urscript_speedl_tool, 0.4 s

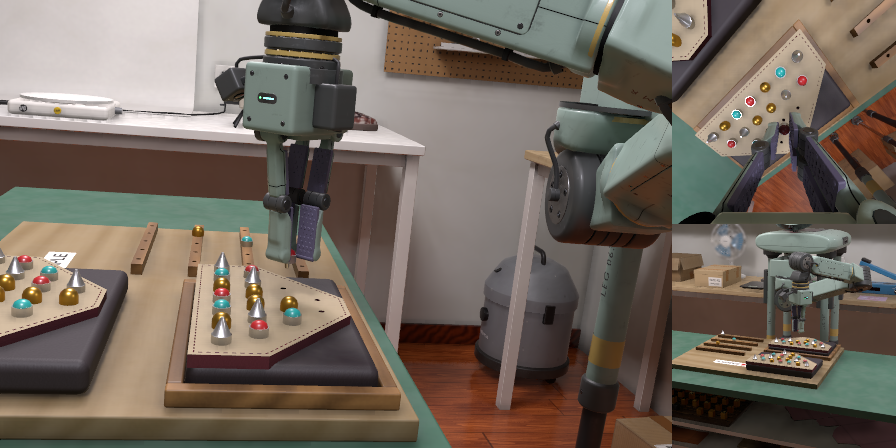R -28 153 624, 0 100 0, 56 0 83, 13. Camera 258, 2 21 98, 100 -9 0

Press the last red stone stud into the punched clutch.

speedl(in_tool([-0.004, -0.001, 0.002, 0.00, 0.00, 0.00]), a=5)
rq_move(255)
